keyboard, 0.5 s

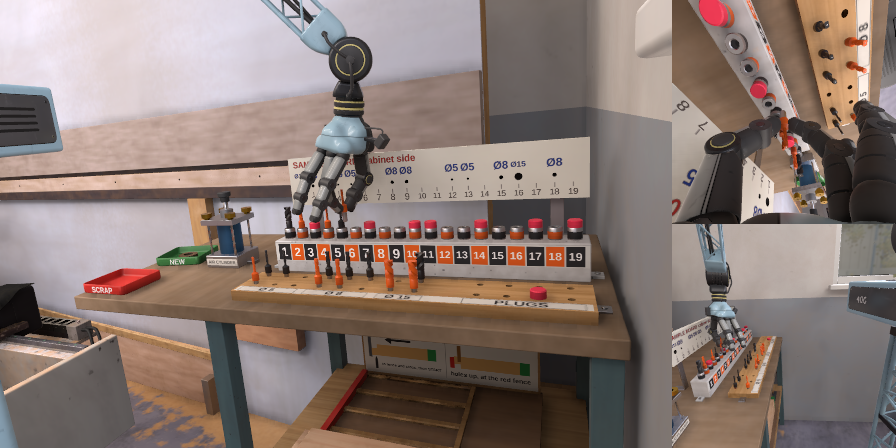R 1 160 983, -14 98 10, -75 -4 -66, 7, tips 0 -16 175, 30 99 175, 0 14 178, -30 96 176. Base. Camera 311, -2 20 98, 99 10 0

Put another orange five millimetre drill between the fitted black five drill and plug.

> d14 f10 w10 x7
